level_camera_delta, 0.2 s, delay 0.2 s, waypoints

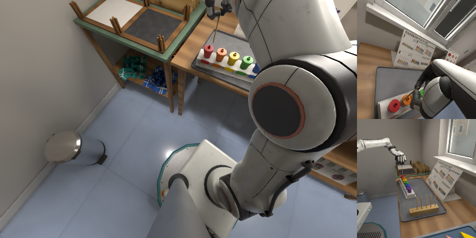R 160 320 541, 10 99 3, 92 -11 37, 0, tips 25 55 154, 26 78 157, 9 63 96, -14 58 85, -30 57 77. Base. Camera 550, 0 93 37, 100 0 0

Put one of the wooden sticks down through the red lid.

R491505505500499501500t500502499i500498499m500500500r500500500l500500500 B499501500
